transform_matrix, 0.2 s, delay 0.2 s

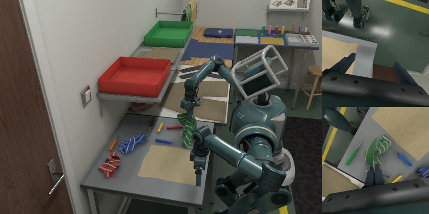R 392 -130 158, 0 0 -100, 65 76 0, 2. L 280 360 181, 0 0 -100, 0 100 0, 110. Base. Camera 207 1336 1095, 21 -84 -51, -97 -22 -3
right matrix: -0.758 0.652 -0.003 0.392 0.652 0.758 -0.003 -0.130 0.001 -0.004 -1.000 0.158; gripper: 0.002
left matrix: -1.000 0.000 0.000 0.280 0.000 1.000 0.000 0.360 0.000 0.000 -1.000 0.181; gripper: 0.110
base: 0.000 0.000 0.000

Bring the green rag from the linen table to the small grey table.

right matrix: -0.758 0.653 -0.003 0.400 0.653 0.758 -0.001 -0.129 0.001 -0.003 -1.000 0.118; gripper: 0.000
